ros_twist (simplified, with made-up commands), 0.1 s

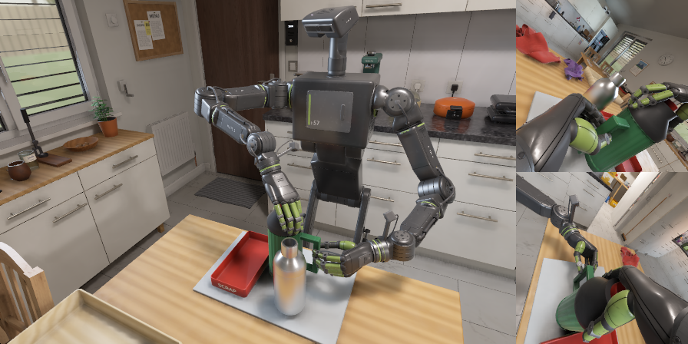R 494 5 202, 0 -1 -100, 53 85 -1, 96, tips 15 -9 124, 21 104 125, 4 103 125, -13 100 122, -28 98 106. L 502 103 131, -5 -99 -13, -100 5 0, 16, tips 14 -29 125, 16 -60 125, 3 -61 126, -13 -61 122, -27 -57 109. Base. Camera 1141 280 703, -78 -43 -45, -46 88 -5

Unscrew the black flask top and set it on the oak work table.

right_twist: {linear: {x: -0.001, y: -0.006, z: 0.001}, angular: {x: -0.09, y: 0.03, z: 1.24}}
right_gripper: {position: 0.083}
right_thumb: {thumb_x: -0.009, thumb_y: -0.011, thumb_z: -0.001}
right_index: {index_x: 0.007, index_y: 0.016, index_z: -0.002}
right_middle: {middle_x: 0.000, middle_y: 0.000, middle_z: 0.000}
right_ring: {ring_x: 0.008, ring_y: -0.013, ring_z: 0.000}
right_little: {little_x: 0.000, little_y: 0.000, little_z: 0.000}
left_twist: {linear: {x: 0.000, y: 0.000, z: 0.000}, angular: {x: 0.00, y: 0.00, z: 0.00}}
left_gripper: {position: 0.002}
left_thumb: {thumb_x: 0.000, thumb_y: 0.000, thumb_z: 0.000}
left_index: {index_x: 0.000, index_y: 0.000, index_z: 0.000}
left_middle: {middle_x: 0.000, middle_y: 0.000, middle_z: 0.000}
left_ring: {ring_x: 0.000, ring_y: 0.000, ring_z: 0.000}
left_little: {little_x: 0.000, little_y: 0.000, little_z: 0.000}
cmd_vel: {linear: {x: 0.000, y: 0.000}, angular: {z: 0.00}}
